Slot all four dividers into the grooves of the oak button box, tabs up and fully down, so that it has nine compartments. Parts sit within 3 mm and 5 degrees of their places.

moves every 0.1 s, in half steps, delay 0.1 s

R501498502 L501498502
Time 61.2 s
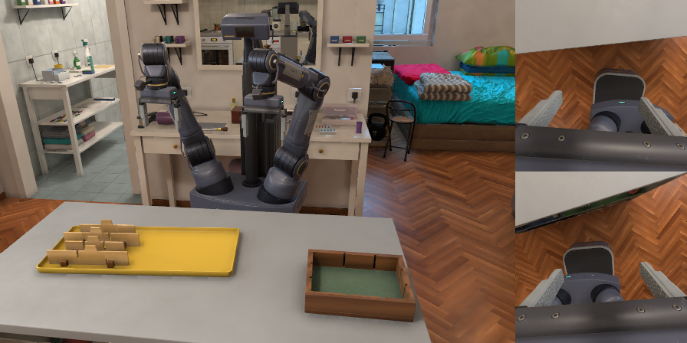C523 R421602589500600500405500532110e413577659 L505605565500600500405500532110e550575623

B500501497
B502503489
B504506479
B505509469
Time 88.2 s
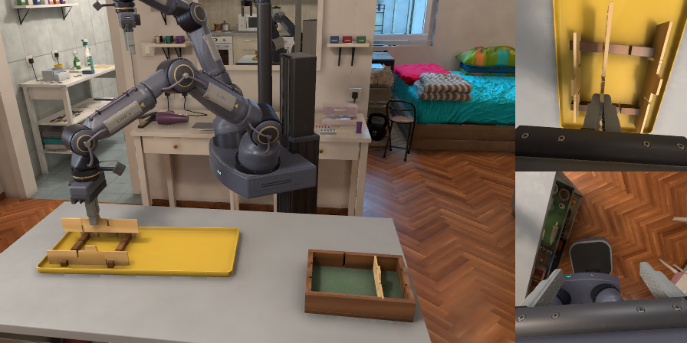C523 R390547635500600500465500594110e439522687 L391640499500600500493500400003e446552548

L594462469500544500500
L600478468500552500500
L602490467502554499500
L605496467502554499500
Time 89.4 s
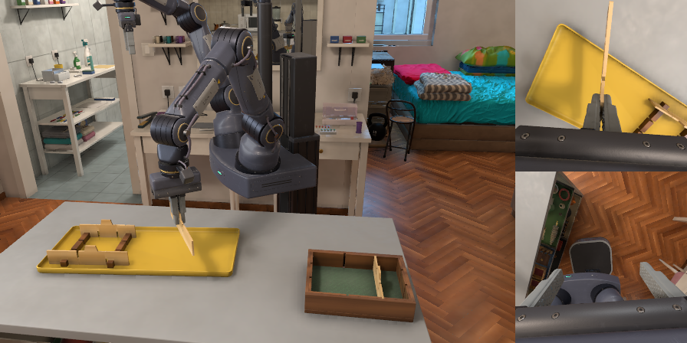C523 R390547635500600500465500594110e439522687 L454630477500600500406500465003e486533538

L602498467500556500500
L604496466499556498500
L605496467499556498500
L603498469500556500500
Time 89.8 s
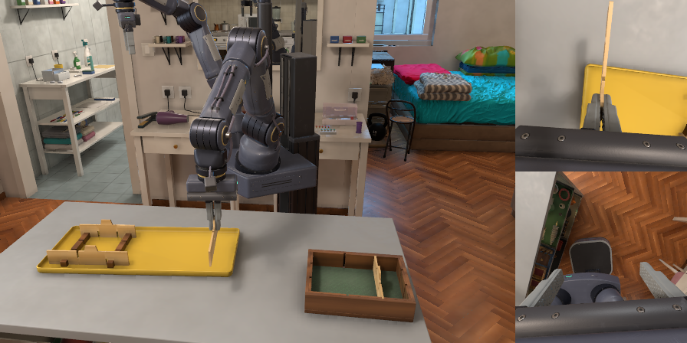C523 R390547635500600500465500594110e439522687 L477630469500600500400500506003e495533535

L603498469500556500500
L604498466499556498500
L600498468499556498500
L605498467500556500500
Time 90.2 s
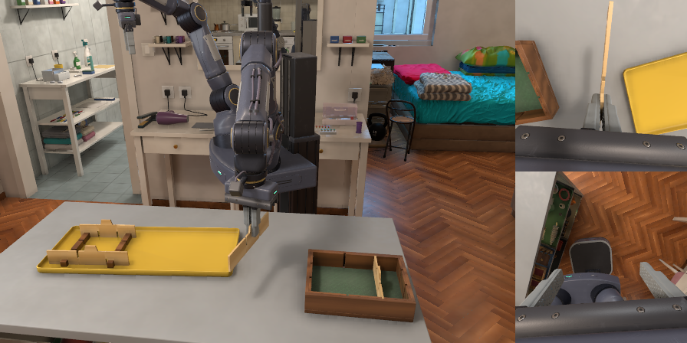C523 R390547635500600500465500594110e439522686 L499630461500600500411500546003e502536531

L603498469500556500500
L603498469500556500500
L603498469498556501500
L602498467498556501500
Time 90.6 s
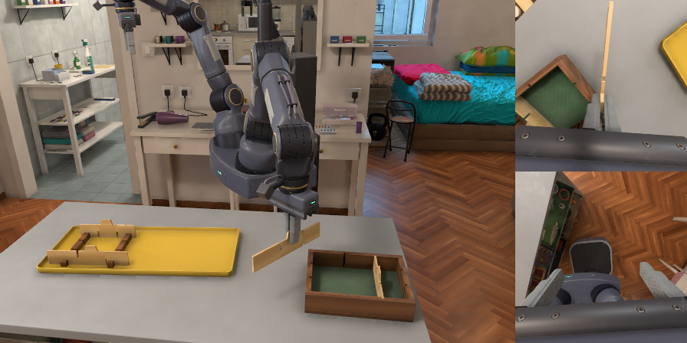C523 R390547635500600500465500594110e439522686 L521630454500600501439499579003e510541525

L602498467499556498500
L603500469499556498500
L595506471498556501500
L581512475498554501500
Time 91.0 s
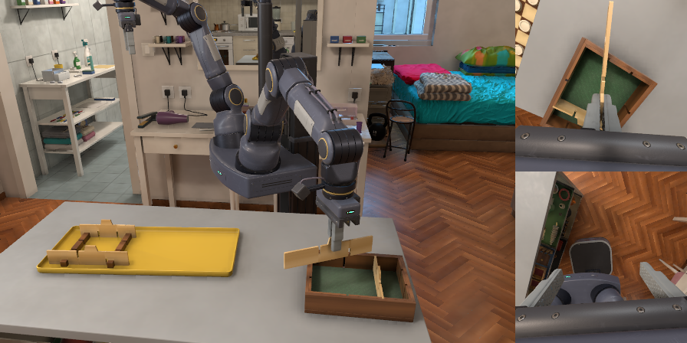C523 R390547635500600500465500594110e439522687 L543630446500600501476500597003e520552518

L558522483499548498500
L532524491499540498500
L512514497499522498500
L504504502
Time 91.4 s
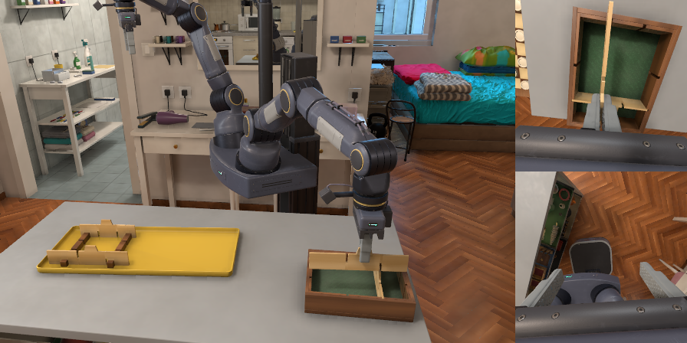C523 R390547635500600500465500594110e439522687 L556635441500600500512500599003e528563513

hold
hold
L498510501
L497524499501502502500
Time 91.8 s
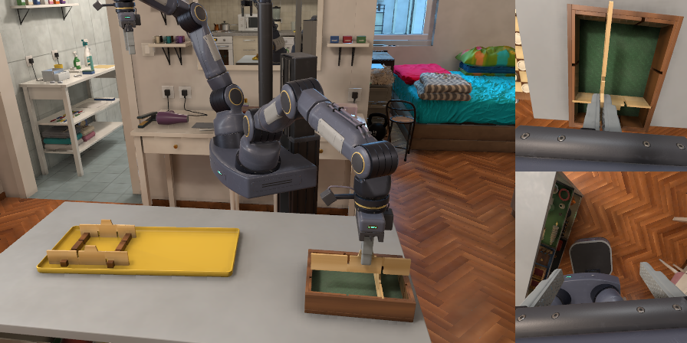C523 R390547635500600500465500594110e439522687 L557636441501600500515500599003e528563513

L497526499
L500518500
L501508502
L500504504
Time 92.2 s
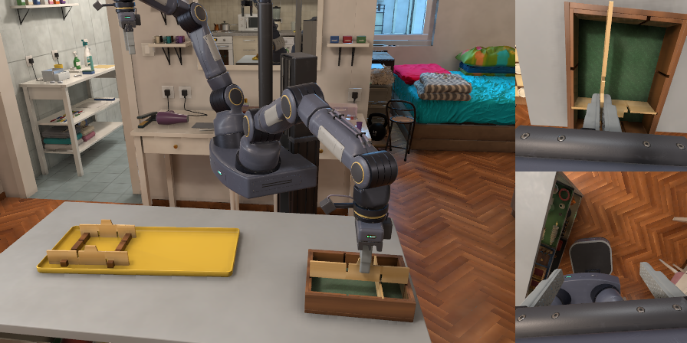C523 R390547635500600500465500594110e439522686 L556641441500600501516499599003e529565512

L500502504
L500500504
L501498506
L501498506
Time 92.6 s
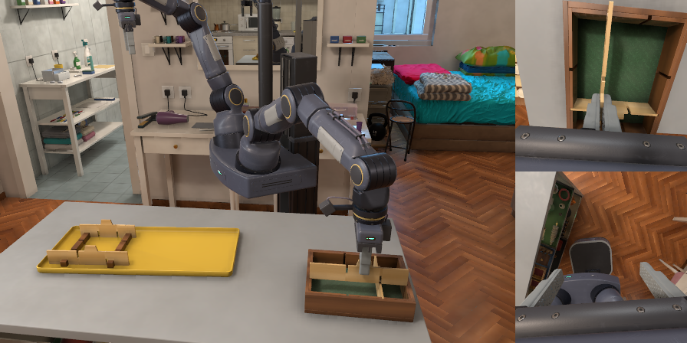C523 R390547635500600500465500594110e439522687 L556642441500600500516499599003e528565512

L502502503
L501504502
L501504502
hold
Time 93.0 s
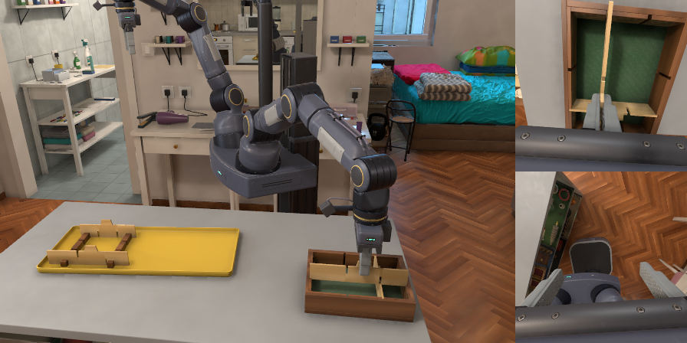C523 R390547635500600500465500594110e439522687 L556642441500600501516499599003e529565512

hold
hold
L501506502
L501516502
L501522502
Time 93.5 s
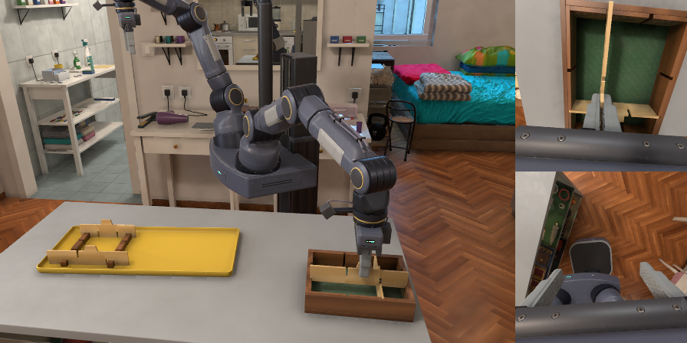C523 R390547635500600500465500594110e439522686 L556643441500600501516499599003e529566512

L501524502
L501524502
L501520502
L499514503
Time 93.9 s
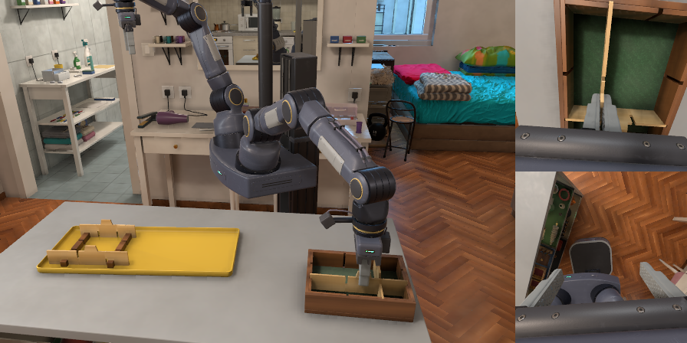C523 R390547635500600500465500594110e439522686 L556650441500600501516499599003e529568511

L499510503
hold
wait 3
L501500502499500498521
hold
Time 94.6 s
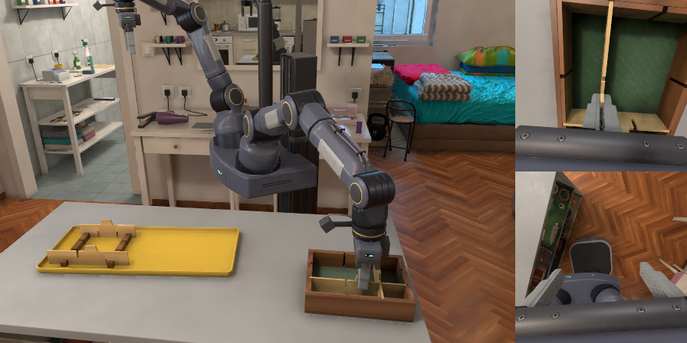C523 R390547635500600500465500594110e439522686 L556651441500600501516499599003e529569511

hold
hold
hold
hold
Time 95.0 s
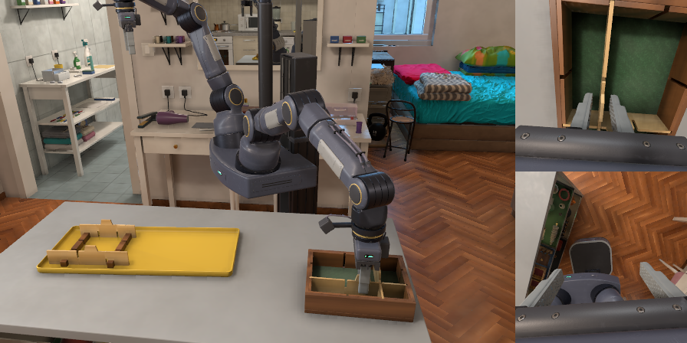C523 R390547635500600500465500594110e439522686 L556652441500600500516500599024e529569511

hold
hold
L501478502
L498458504
L479442508
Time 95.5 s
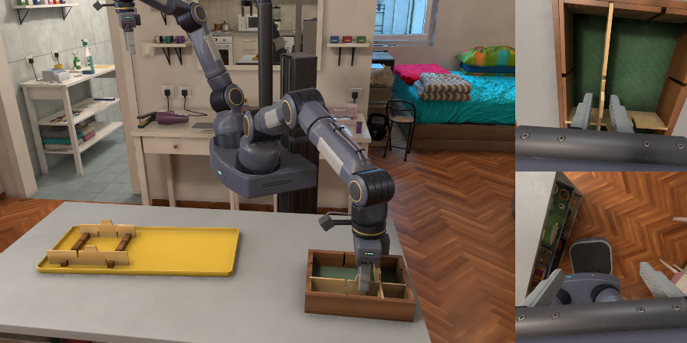C523 R390547635500600500465500594110e439522686 L556649441501600500516500599024e529568511

L456438513
L431448517
L410466521501498502500
L400482525
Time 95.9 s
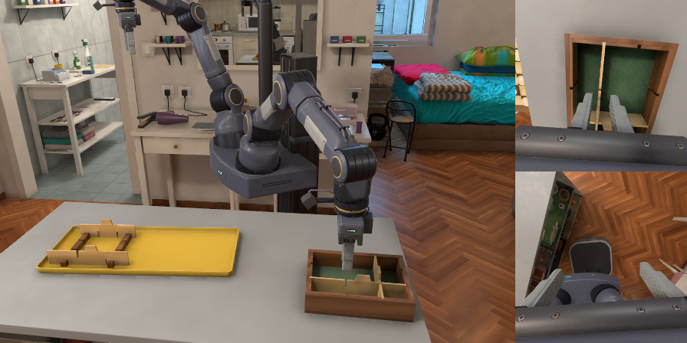C523 R390547635500600500465500594110e439522687 L547638443501600500516500599024e524558515

L397490524500498500500
L399494523
L399496523500498500500
L400498525
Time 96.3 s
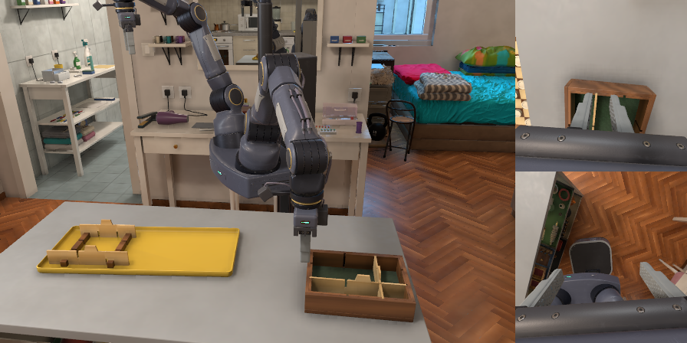C523 R390547635500600500465500594110e439522686 L522636449501600500514500599024e514548520

L398498526
L397498524498498501500
L396498525
L400498525501498502500
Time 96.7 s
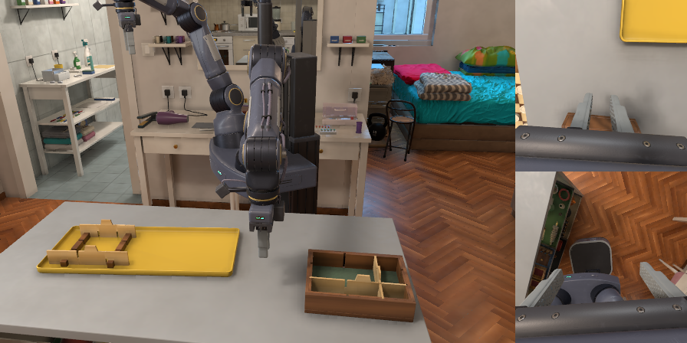C523 R390547635500600500465500594110e439522686 L500636454501600499513501599024e507543524

L400498525
L399498523500498500500
L399498523
L400498525
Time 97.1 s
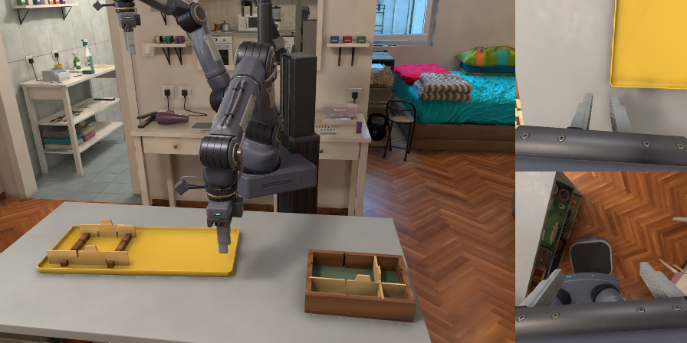C523 R390547635500600500465500594110e439522686 L477636459500600500511500599024e499541525

L400498525500498500500
L399498523
L399498523
L397498524501498502500
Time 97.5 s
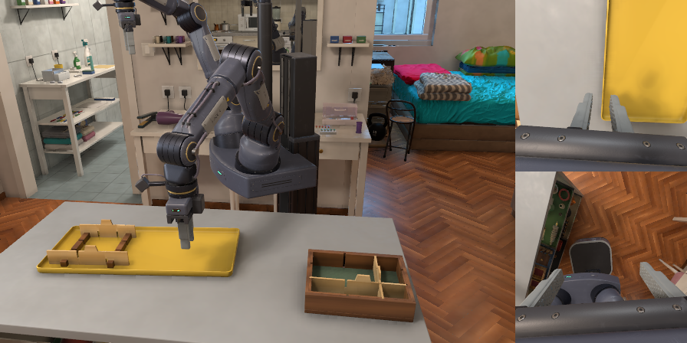C523 R390547635500600500465500594110e439522687 L455636464501600500510500599024e490542525

L400496525
L400498525
L400498525498498501500
L397498524
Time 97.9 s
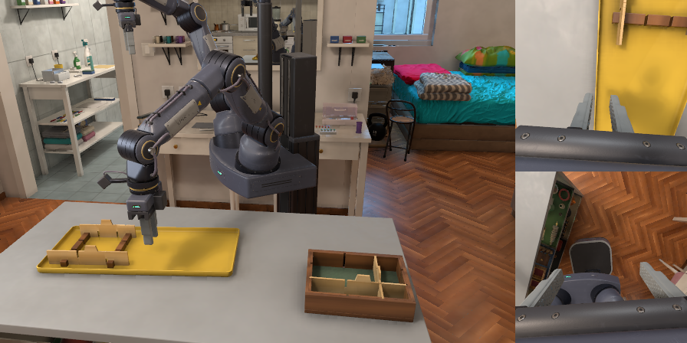C523 R390547635500600500465500594110e439522687 L436636468500600501509499600024e479546525

L397498524
L397498524
L403498523500498500500
L408504522
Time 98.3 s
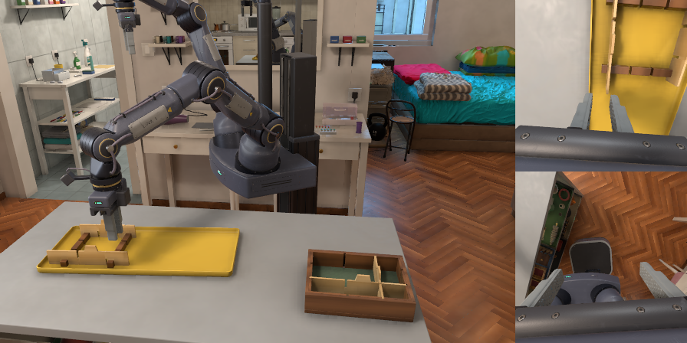C523 R390547635500600500465500594110e439522687 L413636473500600500508500600024e466554526

L418510520
L445516513498498501500
L469520507
L489512505
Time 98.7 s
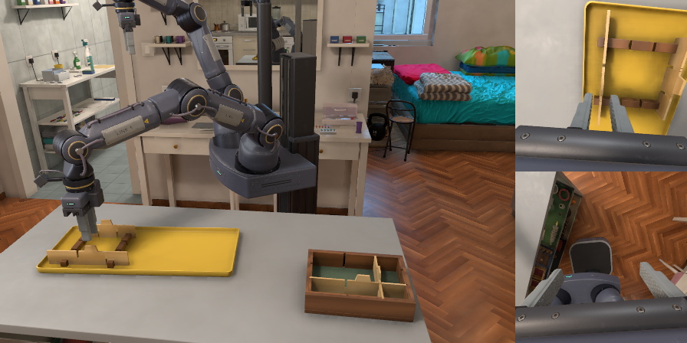C523 R390547635500600500465500594110e439522687 L395639477501600500507500600024e454565527

hold
hold
L504512502
L504528502
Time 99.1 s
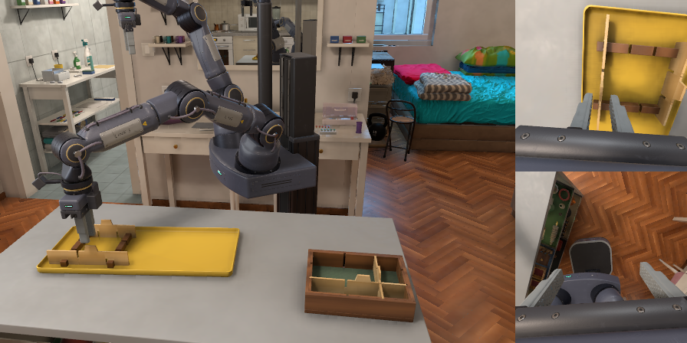C523 R390547635500600500465500594110e439522687 L394640478500600500507500600024e453566528

L504540502
L503546501
L501542502
L501532502
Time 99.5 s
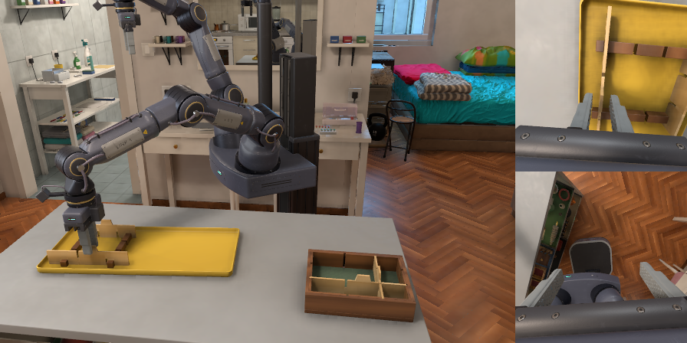C523 R390547635500600500465500594110e439522687 L394650478500600500507500600024e452569527

L501514502
L501502502500498500500
hold
hold
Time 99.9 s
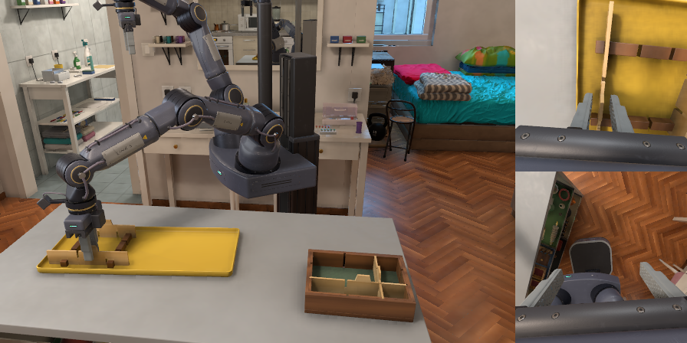C523 R390547635500600500465500594110e439522687 L394653478500600500506500600024e452571526

L504498502500500500476
hold
L501496502
hold
L501498502
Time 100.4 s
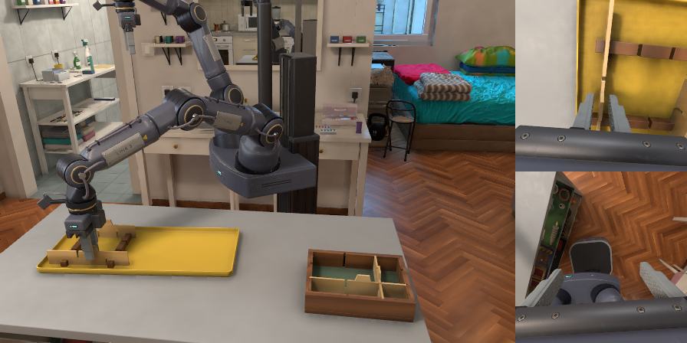C523 R390547635500600500465500594110e439522687 L394653478501600500506500600013e452571526

hold
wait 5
L504500502
hold
hold
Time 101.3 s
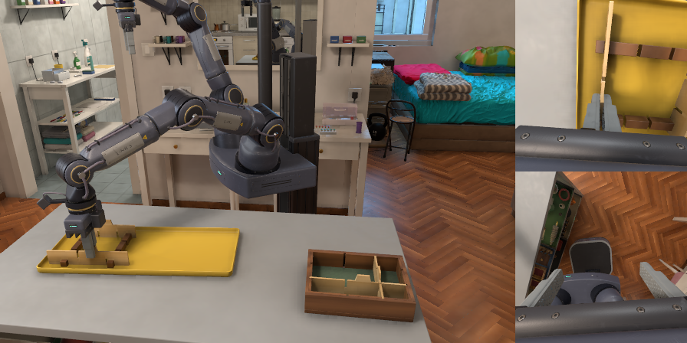C523 R390547635500600500465500594110e439522687 L394653478501600500506500600003e452571526

L501500502
L501496502
L501480502
L501456502
L506428501
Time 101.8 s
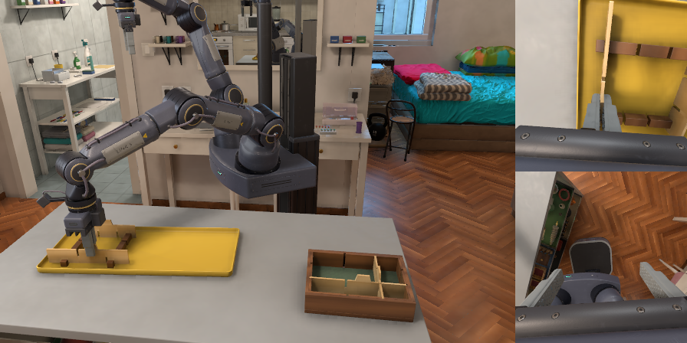C523 R390547635500600500465500594110e439522687 L395650478501600500506500600003e452571526

L516414499
L547422496
L578442493500502500500
L601460488
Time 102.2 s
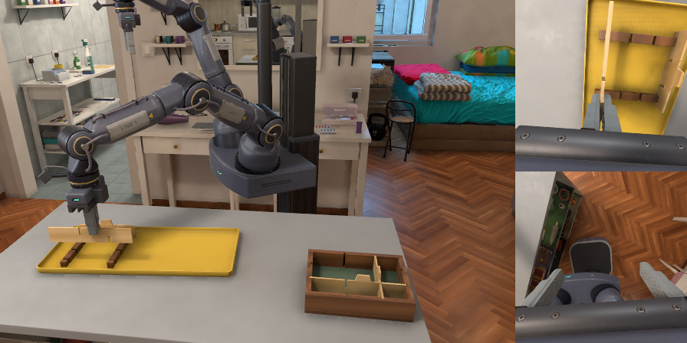C523 R390547635500600500465500594110e439522687 L401634477500600500506500600003e457561528

L606478488
L606490488502502499500
L610494488
L609496489500502500500
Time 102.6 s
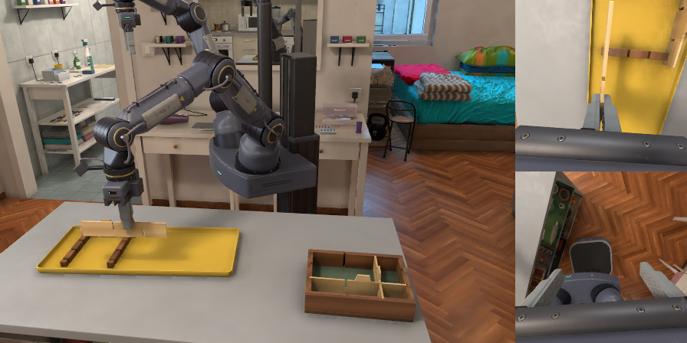C523 R390547635500600500465500594110e439522687 L424630473500600500507500600003e473547528

L610498488
L609498489500502500500
L609498489
L609498489500502500500
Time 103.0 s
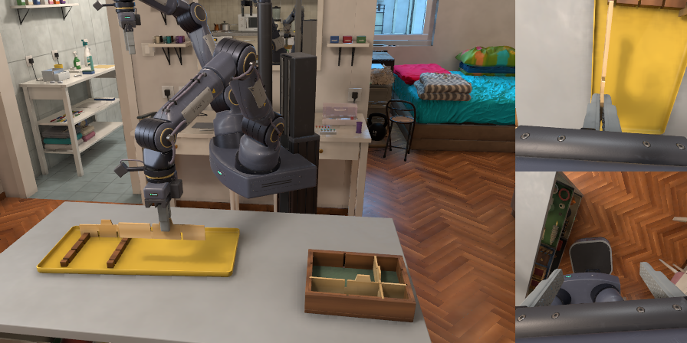C523 R390547635500600500465500594110e439522687 L445630470500600500509500600003e486540529

L606498488500502500500
L610496488
L609496489500502500500
L611498489
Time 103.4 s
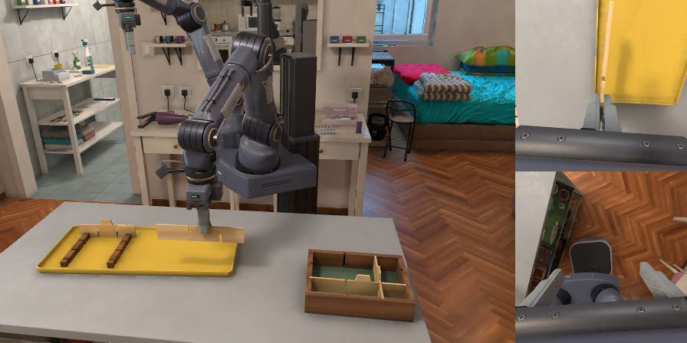C523 R390547635500600500465500594110e439522687 L471630467500600500510500600003e497536531

L609498489499502498500
L607498487
L609498489
L609498489500502500500
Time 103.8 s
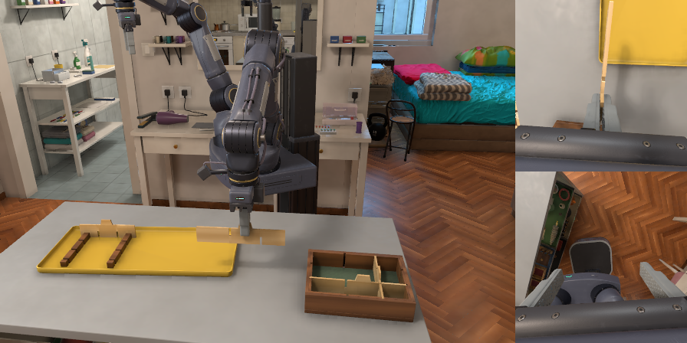C523 R390547635500600500465500594110e439522686 L495630463500600500511500599003e505535532

L609498489
L606498488
L607498490500502500500
L609496489
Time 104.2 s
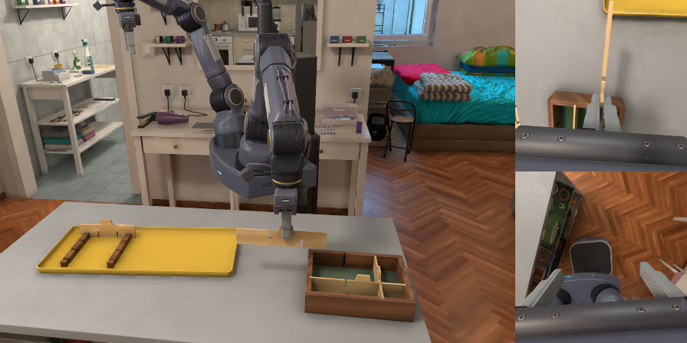C523 R390547635500600500465500594110e439522686 L518630460500600500512500599003e511536530

L609498489499502498500
L609498489
L609500489500502500500
L600506489
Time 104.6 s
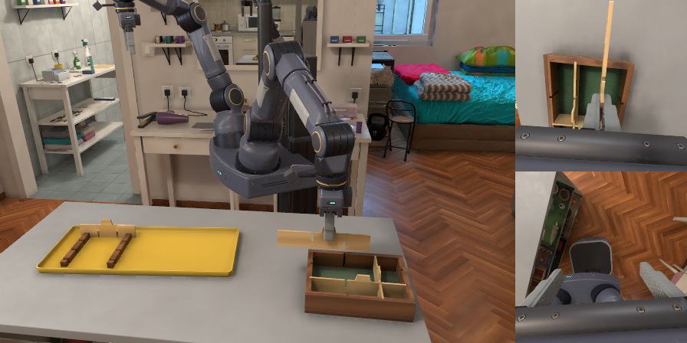C523 R390547635500600500465500594110e439522686 L542630457500600500514500599003e517541526

L587512492
L561520495499502498500
L534524498
L513516499
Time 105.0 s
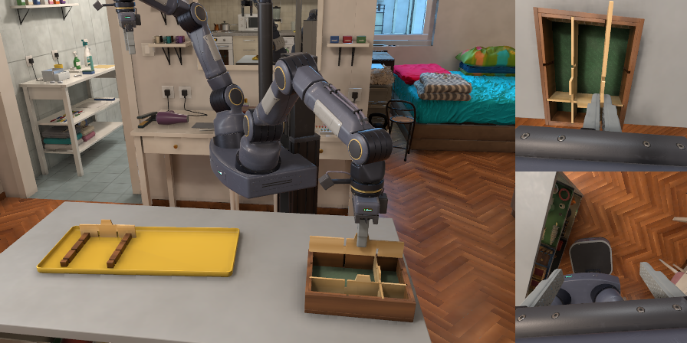C523 R390547635500600500465500594110e439522686 L558634455500600501515499599003e525549521

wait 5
L499498503
hold
hold
hold
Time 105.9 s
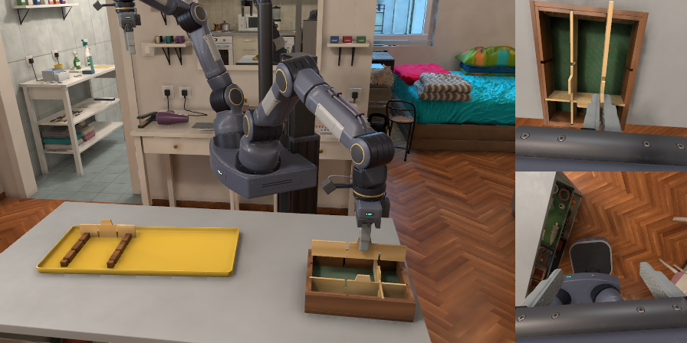C523 R390547635500600500465500594110e439522686 L559636454501600500515500599003e526550521

L499510503
L498524501
L498526501
L500518500498500501500
L501510502
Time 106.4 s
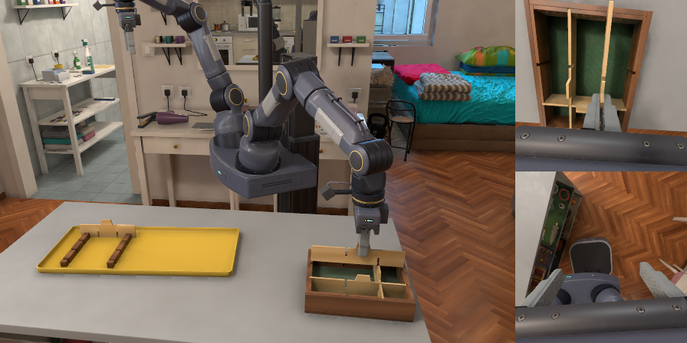C523 R390547635500600500465500594110e439522686 L558639454501600500515500599003e526552519

L502504503
L500500504
L500500504
L500500504
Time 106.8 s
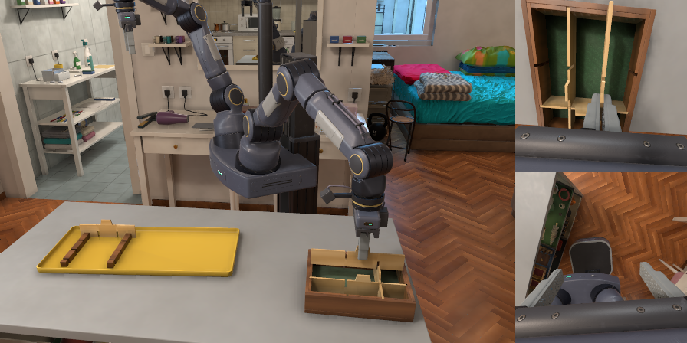C523 R390547635500600500465500594110e439522686 L558641454500600500515500599003e526552519

L501500506
L502502503
L501504502
hold
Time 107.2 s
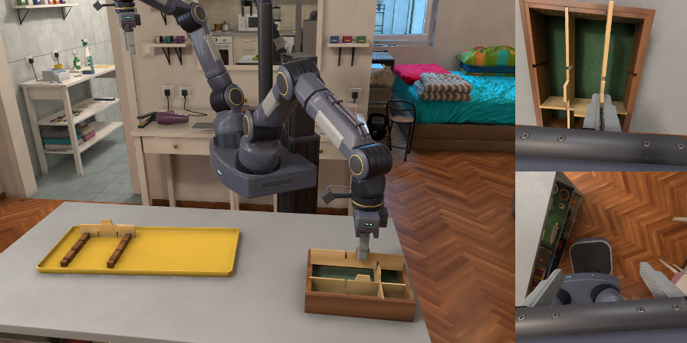C523 R390547635500600500465500594110e439522686 L558642455500600500515500599003e526552519

L501500502
hold
L501498502
L501498502
L501506502
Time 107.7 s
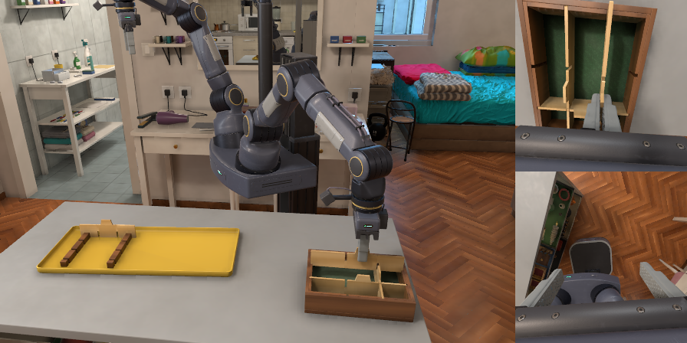C523 R390547635500600500465500594110e439522686 L558643454500600500515500599003e526552519

L501516502
L502522503
L502524503
L499524503
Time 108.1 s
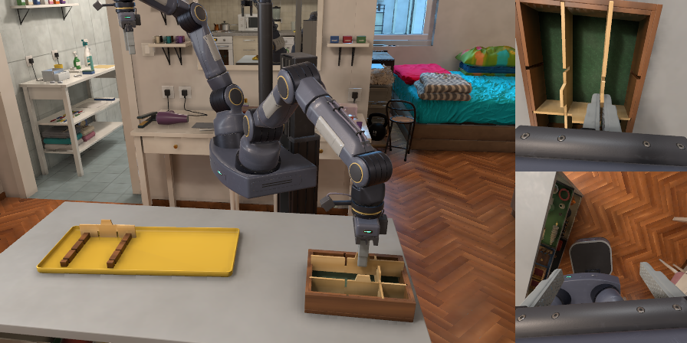C523 R390547635500600500465500594110e439522686 L559647455500600500515500599003e527554518

L499520503
L501514502
L501508502
hold
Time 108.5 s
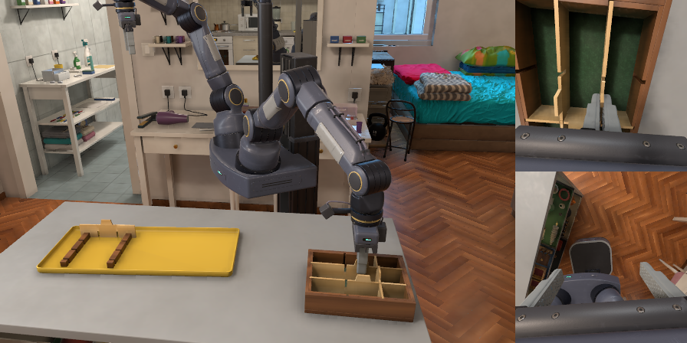C523 R390547635500600500465500594110e439522686 L558651455500600500515500599003e527556517

L499500503
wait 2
L501500502501500502521
hold
L501500502500500500500
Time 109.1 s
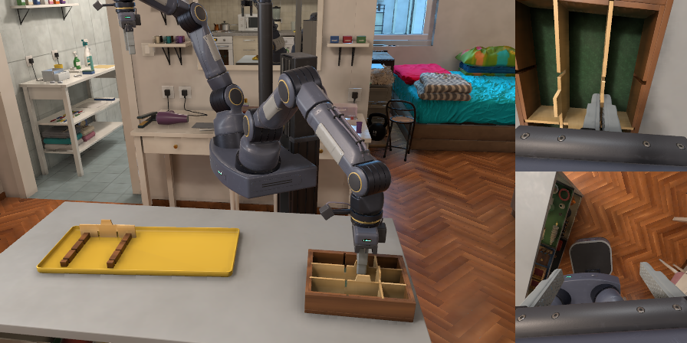C523 R390547635500600500465500594110e439522686 L558651454500600500515500599003e527556517

hold
hold
hold
hold
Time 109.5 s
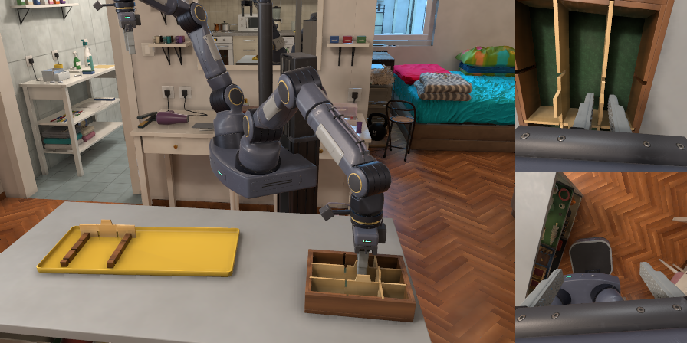C523 R390547635500600500465500594110e439522686 L558652454500600500515500599024e527557517

hold
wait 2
L499478503
L496456505
L476438510
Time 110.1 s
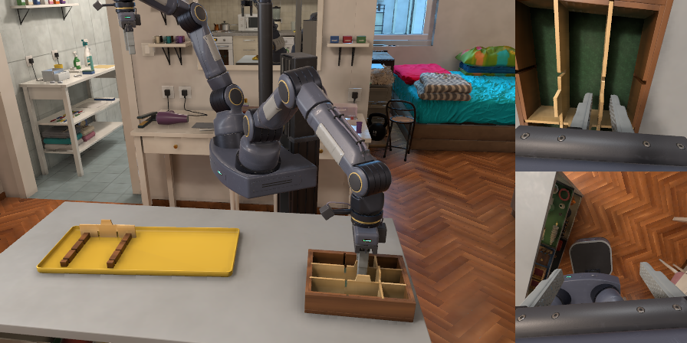C523 R390547635500600500465500594110e439522686 L558651454500600500515500599024e527556517

L452436518
L425452528
L405468533500498500500
L399484535
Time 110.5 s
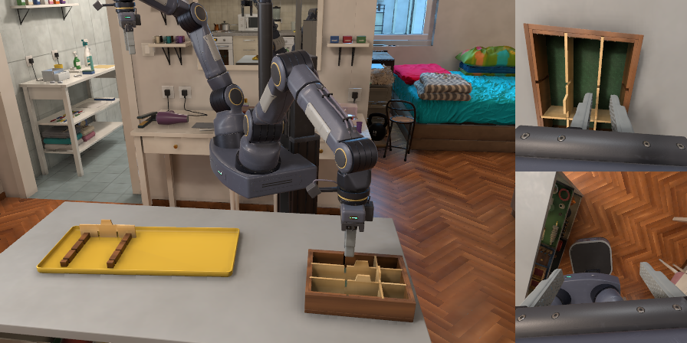C523 R390547635500600500465500594110e439522687 L548638458500600500515500599024e521545523

L397492536
L396496537501498502500
L397496536
L400498537
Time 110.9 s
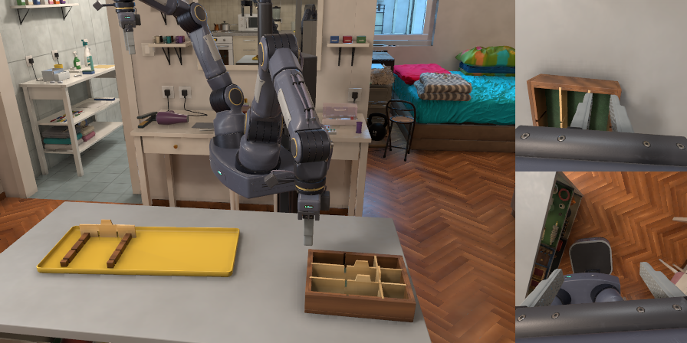C523 R390547635500600500465500594110e439522686 L526636466500600500514500599024e514536531

L397498539500498500500
L394498538
L397498536
L396498537501498502500
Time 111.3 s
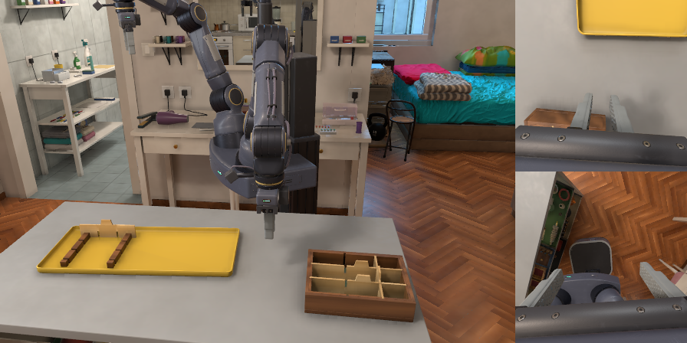C523 R390547635500600500465500594110e439522686 L503636473501600500513500599024e509531537

L397498536
L397498536
L397498536500498500500
L396498537
